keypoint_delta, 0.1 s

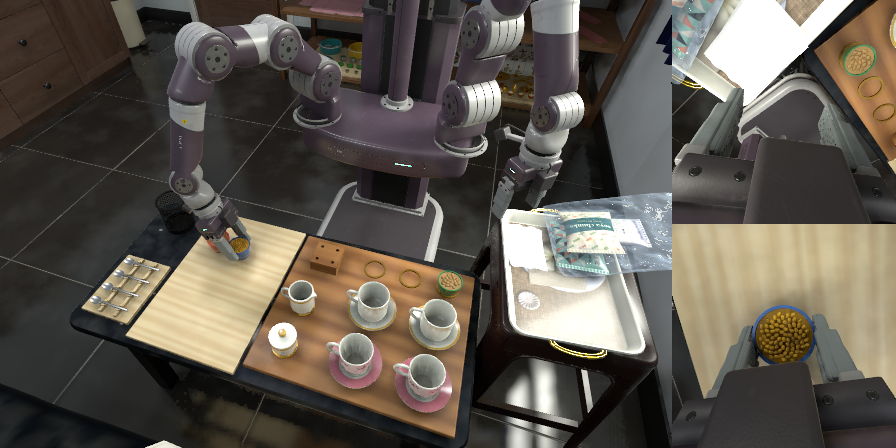R -258 781 658, 37 92 -12, -32 0 -95, 56. L 379 598 614, 0 100 0, -93 0 -36, 78. Base. Camera 822, -1 73 69, 100 1 0

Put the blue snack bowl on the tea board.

R505480500497500488504500510 L500500500500500500500500500 B500500500
